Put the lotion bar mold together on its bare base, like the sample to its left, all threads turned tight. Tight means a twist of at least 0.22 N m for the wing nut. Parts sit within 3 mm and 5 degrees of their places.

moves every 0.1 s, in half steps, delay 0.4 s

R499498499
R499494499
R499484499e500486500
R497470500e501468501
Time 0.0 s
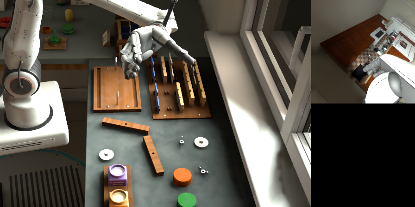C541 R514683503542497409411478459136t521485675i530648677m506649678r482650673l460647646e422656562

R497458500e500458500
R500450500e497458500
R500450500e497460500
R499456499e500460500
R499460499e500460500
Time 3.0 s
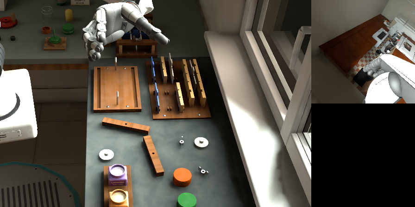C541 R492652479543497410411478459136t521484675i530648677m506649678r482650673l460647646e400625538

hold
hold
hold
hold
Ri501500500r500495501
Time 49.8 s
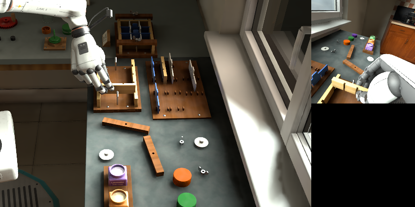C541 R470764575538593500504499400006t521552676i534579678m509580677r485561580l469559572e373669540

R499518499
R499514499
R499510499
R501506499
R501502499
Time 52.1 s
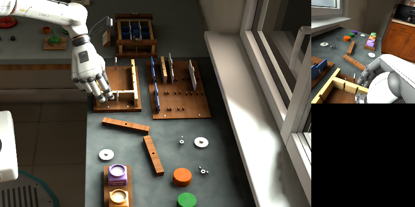C541 R470772575538593500504499400020t521545676i534587679m509587678r486557589l469556580e375669542

R500446497
R500452497
R499462499
R500476500
hold
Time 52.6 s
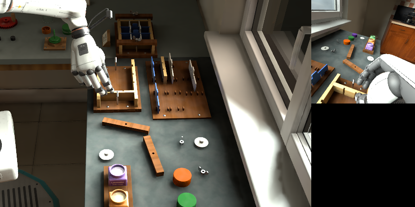C541 R470761575538593501504499400020t521545676i534587679m509587678r486557593l470555583e372668538

hold
hold
hold
Rt500499501i499503501m500499499
Rt500486503i499518503m499490492
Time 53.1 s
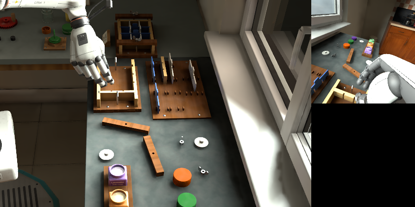C541 R470755575538593501504499400020t521545676i534587679m509587678r486557593l469555584e371668537

Rt500469504i498540503m498474466
Rt500451500i491546499m499476444
Rt501458498i493538496m501488443
Rt501470495i492524494m502499467
Rt500485496i495512496m501500488
Ri496505498m500501494
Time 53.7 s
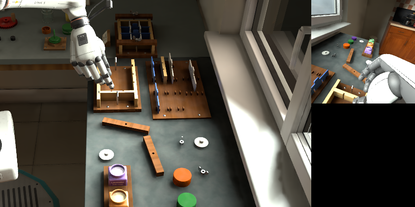C541 R470755575538593500504499400056t521516680i531624682m507562643r486557593l469555584e371668538

Rt500497499
hold
hold
hold
hold
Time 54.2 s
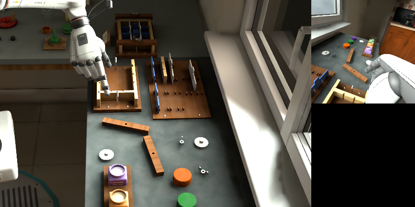C541 R470755575538593500504499400099t521485675i522649676m509562606r486557593l469555584e371668538

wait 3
R503492500500498500500t500508502i500491502
R507486504500496500500t500514502i500486502
R517484511500492500500t500517501i500483501
R527486520500488503500t500512500i500488500
R536490526499482504500t500510500i500489500
R540492530499478504500t500512500i500487500
R542496531500476506500t500513500i500488500
R543498530500474506500t500511500i500488500
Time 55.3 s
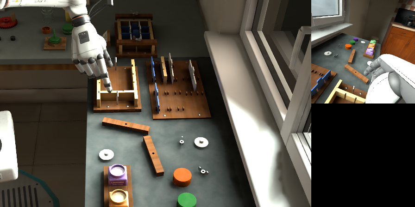C541 R473752577537593502508499400075t522500677i522631678m509562606r486557593l469555584e372669539

R540498527500472506500t500510500i500488500
R539496529499470504500t500510500i500488500
R536496529499472504500t500510500i500488500
R536498526499472504500t500509500i500488500
R535498525499472504500t500510500i500488500
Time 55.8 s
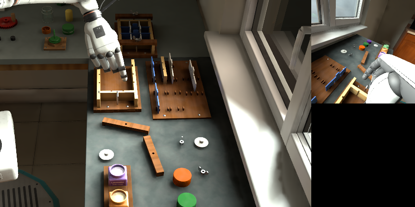C541 R485751587529595509532499405047t522518677i522611678m509562606r486557593l469555584e377670543

R533498523499472504500t500510500i500488500
R532498525497472503500t500511500i501488500
R533498523497472503500t500511500i500494500
R533496523497472503500t500511500i500495500
R532496525497472503500t500502499i500496499
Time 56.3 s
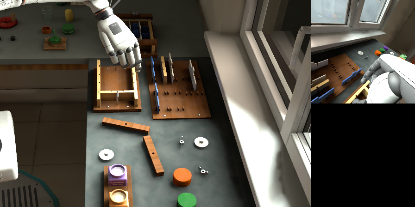C541 R494751594521597513554499416025t522532677i522595678m509562605r486557593l469555584e382671545

R530496526497472503500t500508497i501487496m500500497r500500498l501500498
R532498525496472504500t500503500i500499500m501500500r500500501l501500500
R532498525496472504500t500505499i500497499m500500499r500500499
R532498525497472503500t501511497i502491497m500500497r500500497l500501498
R532498525496472502500t499500501i499504501m500500501r500500501l500500501
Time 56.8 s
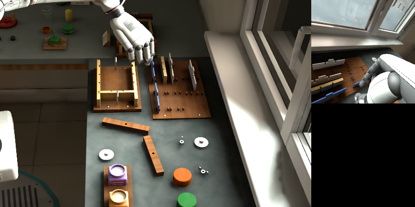C541 R504751602512598513576499435005t522545676i523581677m509562605r486557593l469555584e387673548

R532498525496472502500t500501500i500500501m500500501r500500501l501500500
R533498526496472502500t499494503i498510503m500500503r500500503l500500502
R535496527496472502500t500497501r500500501l500500501
R533500529496474502500
R535502530496472499500
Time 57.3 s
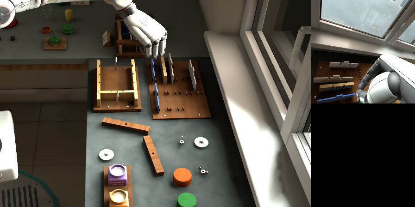C541 R512751609505599510589500455000t522553675i523578676m509562604r486557592l470556583e394677552

R536506532496472499500
R536512532496474499500
R535520530496474499500
R532528527497476500500
R523532519497480500500
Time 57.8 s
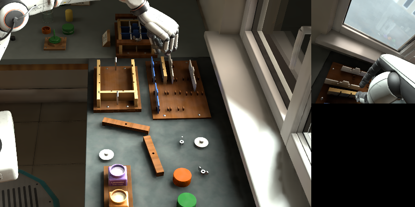C541 R522752618501600505598500483003t521549677i522584678m509562606r486557594l470555585e403683557

R514534511499484499500
R507528507500488497500
R501520501
R499510499500498500500
hold
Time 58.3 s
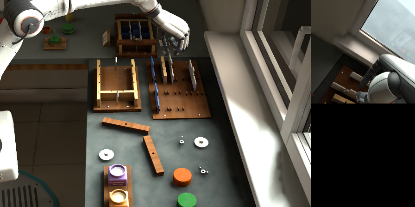C541 R530759624499600500600501502003t521549677i522584678m509562606r486557594l470555585e411690561

hold
R499496499501500499500
hold
hold
hold
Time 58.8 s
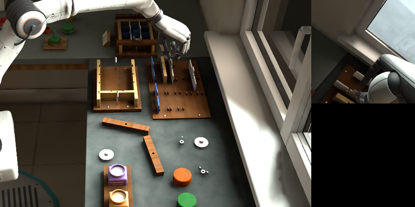C541 R530763624500600500600500506003t521549677i522584678m509562606r486557594l470555585e411690561

R500500497
R499504499
R497508497
R497508497
R497508497
R497508500501502501500
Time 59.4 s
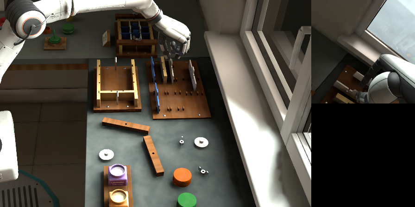C541 R530764625500600500600500506003t521549677i522584678m509562606r486557594l470555585e411690561

R497508500
R499508499
R500510497
R500508497
R497504497
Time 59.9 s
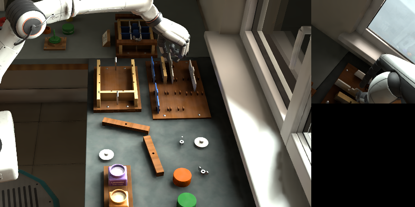C541 R530767625499600500600501505003t521549677i522584678m509562606r486557594l470555585e411690561

R497498497
hold
hold
hold
hold
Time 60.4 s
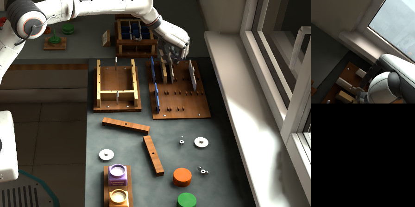C541 R530769625500600500600500506003t521549677i522584678m509562606r486557594l470555585e411690561

Rt500504500i500496500
Rt500506500i501495500
Ri501494500
Rt500505500i501494500
Rt500504500i501495500
Rt500502500i500498500
Rt501505498i501494498m500500499r500500499l501500499
Rt501511496i502488495m500499495r500500496l501500496
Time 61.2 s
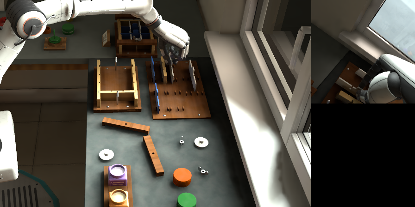C541 R530769625500600500600500505000t522554677i523578679m509562605r486557594l470555585e411690561

R499496499t502516494i503483493
R499480499t501516494i502485494m500500495r500500496l501501496
R498460493i502484494m500500495r500500496l501501496
R496444472r500500496
R496442444500498500500t502515495m500500496r500501496l500501497
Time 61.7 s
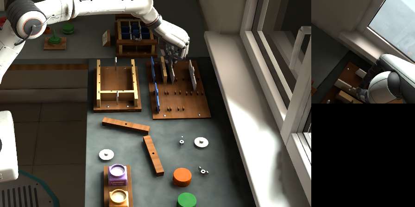C541 R530768625499600500600501505000t522556676i524576678m509561602r486557591l470556582e411690561

R493456408m500500496r500501496l500501497
R490476383499498501500
R488490370500498500500m500500496r499501496l500501497
R488500376500498500500
R488512387499498501500m500501497r499501497l500501498
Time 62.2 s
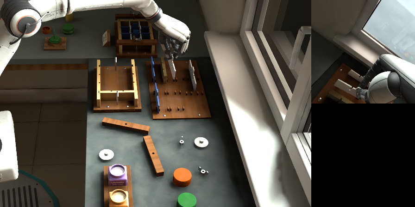C541 R529756610500600500600500507000t521556676i523576678m509562594r486558584l470557576e407684554

R490522408499498501500
R494532445m500502498r500502498l500501499
R498532473
R498520490
hold
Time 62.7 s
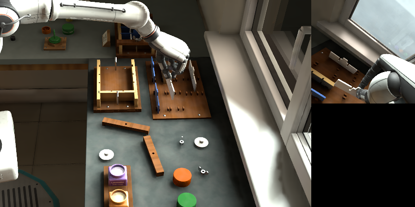C541 R526758582500600500600500509000t521556676i523576678m509563591r486559581l469559573e397676541

hold
hold
hold
R497502500500504494500
R497504500501508490500
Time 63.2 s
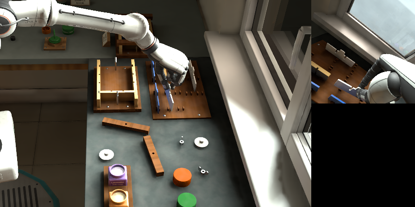C541 R526763579500600500600500509000t521556676i523576678m509564590r486560580l469559572e397676540

R494502500501510490500
R494498500501510490500
R497502500
R499504499500502497500
R499506499
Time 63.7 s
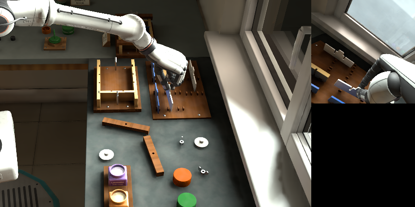C541 R526764579505600500600495504000t521556676i523576678m509564589r486560580l469559572e395675540

R497508500
R497510500
R499512499
R499512499
R499510499
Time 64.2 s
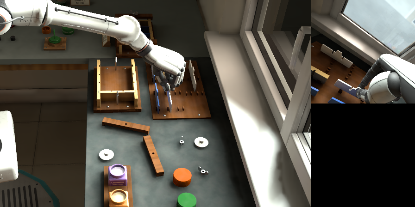C541 R526766579508600500600492501000t521556676i523576678m509564589r486560580l469559572e394674540

R499506499
R499502499
R499500499
hold
hold
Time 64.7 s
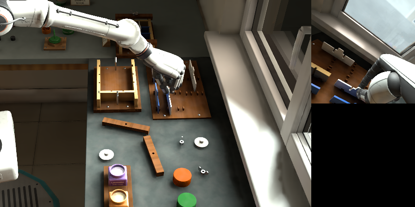C541 R526769579508600500600492501000t521556676i523576678m509564589r486560580l469559572e395675540

Rt501508498i501492498
Rt500499500i500499500
Ri500501500
Rt500499500i500502500
Rt500499500
Rt500498500i499503500
Rt500494500i499507499m500498504r500500504l501497503
Ri499506500m500499505r500498505l500498504
Rt500497500m500498510r500496506l501497508
